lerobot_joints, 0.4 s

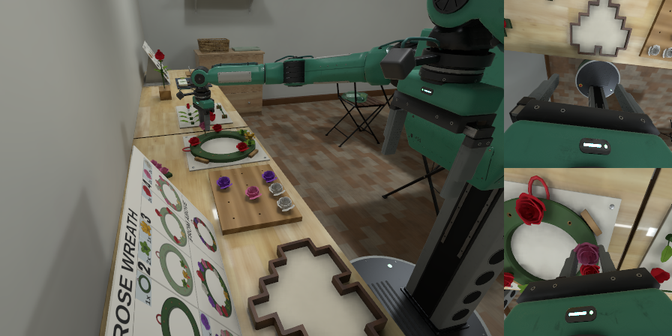R joints 69 55 -64 47 76 -87 -33, 664 -660 67, 1 0 -100, 37 -93 0, 39. L joints 106 52 -80 128 -67 102 -100, 410 198 326, 0 0 -100, 0 -100 0, 110. Torso joints 577. Camera 715 477 520, -19 -84 -51, -98 22 1
{"right_j1.pos": 68.9, "right_j2.pos": 55.3, "right_j3.pos": -63.9, "right_j4.pos": 46.6, "right_j5.pos": 75.6, "right_j6.pos": -87.3, "right_j7.pos": -32.7, "right_grip.pos": 35, "left_j1.pos": 106.4, "left_j2.pos": 51.6, "left_j3.pos": -79.6, "left_j4.pos": 128.0, "left_j5.pos": -67.4, "left_j6.pos": 101.5, "left_j7.pos": -100.3, "left_grip.pos": 100, "t1.pos": 576.7}

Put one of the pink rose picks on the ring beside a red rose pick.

{"right_j1.pos": 67.4, "right_j2.pos": 54.4, "right_j3.pos": -63.7, "right_j4.pos": 45.2, "right_j5.pos": 75.6, "right_j6.pos": -85.7, "right_j7.pos": -33.7, "right_grip.pos": 31, "left_j1.pos": 106.4, "left_j2.pos": 51.6, "left_j3.pos": -79.6, "left_j4.pos": 128.1, "left_j5.pos": -67.4, "left_j6.pos": 101.5, "left_j7.pos": -100.3, "left_grip.pos": 100, "t1.pos": 576.7}
